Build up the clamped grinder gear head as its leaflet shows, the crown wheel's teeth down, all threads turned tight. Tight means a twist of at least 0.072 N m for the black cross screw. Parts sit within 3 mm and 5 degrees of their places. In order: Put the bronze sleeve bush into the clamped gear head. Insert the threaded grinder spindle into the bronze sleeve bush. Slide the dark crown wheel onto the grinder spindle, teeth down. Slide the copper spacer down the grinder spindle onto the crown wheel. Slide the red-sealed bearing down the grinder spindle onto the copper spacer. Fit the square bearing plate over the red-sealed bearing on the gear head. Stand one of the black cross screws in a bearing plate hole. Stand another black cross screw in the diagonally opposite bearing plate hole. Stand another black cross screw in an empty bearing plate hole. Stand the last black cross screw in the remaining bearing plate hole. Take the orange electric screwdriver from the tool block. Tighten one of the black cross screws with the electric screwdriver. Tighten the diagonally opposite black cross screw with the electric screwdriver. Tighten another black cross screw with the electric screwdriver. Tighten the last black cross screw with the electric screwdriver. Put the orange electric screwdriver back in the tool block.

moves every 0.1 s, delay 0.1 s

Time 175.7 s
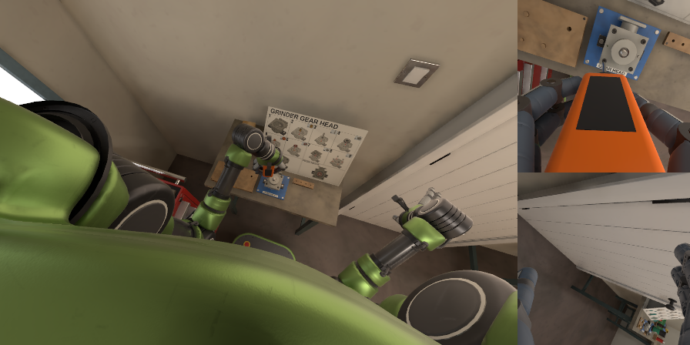C566 R634670290559564548550424541126t500425646i512574647m488574647e548654220 L507678328499600501600501491036t500527643i512474645m488475646e449655260 E520566

hold
L499502498
L499505499
L499506499
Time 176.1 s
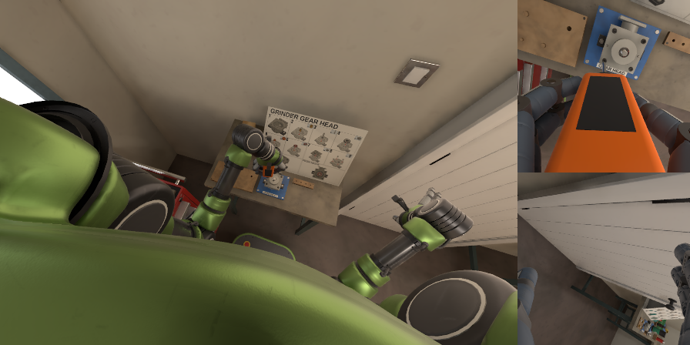C566 R634669290559564548550423541126t500425646i512574647m488574647e548654220 L507678328499600501600501491036t500527643i512474645m488475646e449655260 E520566

L499506500
L499505499
L500504499
L499504499
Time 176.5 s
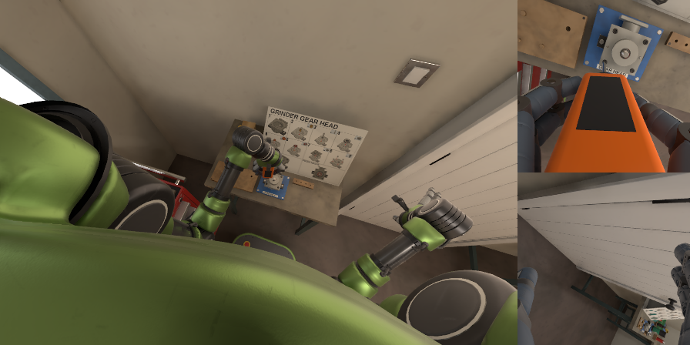C566 R634670290559564548550424541126t500425646i512574647m488574647e548654220 L507681328499600501600501491036t500527643i512474645m488475646e448655259 E520566

L499505498
L498505498
L498506498
L498507498
